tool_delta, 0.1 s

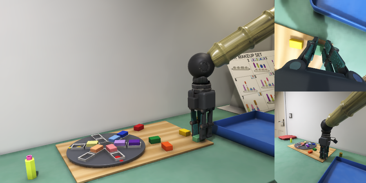R 208 334 882, 0 100 -1, 52 -1 -85, 23. Camera 371, -1 20 98, 100 5 0

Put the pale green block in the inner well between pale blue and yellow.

R500500496500500500493
